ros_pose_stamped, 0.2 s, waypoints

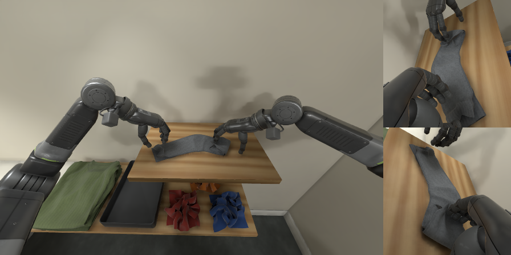R 444 -141 359, 6 11 -99, 47 87 12, 86, tips 15 -4 124, 21 97 125, 4 97 126, -12 98 121, -27 96 107. L 425 127 393, 1 -2 -100, -42 91 -2, 36, tips 15 -21 124, 21 -73 125, 4 -72 126, -13 -73 121, -28 -75 109. Base. Head 0 35. Camera 80 0 704, 81 0 -58, 0 -100 0
right_pose: {position: {x: 0.4441, y: -0.1411, z: 0.3585}, orientation: {x: 0.246, y: 0.967, z: 0.061, w: 0.015}}
right_gripper: {position: 0.0857}
right_thumb: {thumb_x: 0.0148, thumb_y: -0.0039, thumb_z: 0.1243}
right_index: {index_x: 0.0209, index_y: 0.0969, index_z: 0.1254}
right_middle: {middle_x: 0.0039, middle_y: 0.0969, middle_z: 0.1256}
right_ring: {ring_x: -0.0124, ring_y: 0.0979, ring_z: 0.1214}
right_little: {little_x: -0.0274, little_y: 0.0957, little_z: 0.1067}
left_pose: {position: {x: 0.4247, y: 0.1273, z: 0.3932}, orientation: {x: -0.213, y: 0.977, z: -0.009, w: 0.002}}
left_gripper: {position: 0.0360}
left_thumb: {thumb_x: 0.0153, thumb_y: -0.0214, thumb_z: 0.1243}
left_index: {index_x: 0.0211, index_y: -0.0725, index_z: 0.1250}
left_middle: {middle_x: 0.0040, middle_y: -0.0722, middle_z: 0.1256}
left_ring: {ring_x: -0.0127, ring_y: -0.0726, ring_z: 0.1214}
left_little: {little_x: -0.0279, little_y: -0.0752, little_z: 0.1091}
base: {forward: 0.0000, left: 0.0000, turn_left: 0.000}
head: {pan: 0.001, tilt: 0.618}

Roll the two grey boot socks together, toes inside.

right_pose: {position: {x: 0.4517, y: -0.1267, z: 0.3580}, orientation: {x: 0.246, y: 0.968, z: 0.056, w: 0.016}}
right_thumb: {thumb_x: 0.0148, thumb_y: -0.0038, thumb_z: 0.1243}
right_index: {index_x: 0.0209, index_y: 0.0971, index_z: 0.1254}
right_middle: {middle_x: 0.0039, middle_y: 0.0971, middle_z: 0.1256}
right_ring: {ring_x: -0.0123, ring_y: 0.0981, ring_z: 0.1214}
right_little: {little_x: -0.0278, little_y: 0.0979, little_z: 0.1056}
left_pose: {position: {x: 0.4245, y: 0.1271, z: 0.3933}, orientation: {x: -0.213, y: 0.977, z: -0.009, w: 0.002}}
left_thumb: {thumb_x: 0.0154, thumb_y: -0.0215, thumb_z: 0.1243}
left_index: {index_x: 0.0211, index_y: -0.0726, index_z: 0.1250}
left_middle: {middle_x: 0.0040, middle_y: -0.0723, middle_z: 0.1255}
left_ring: {ring_x: -0.0125, ring_y: -0.0722, ring_z: 0.1214}
left_little: {little_x: -0.0274, little_y: -0.0750, little_z: 0.1098}
base: {forward: 0.0000, left: 0.0001, turn_left: 0.000}
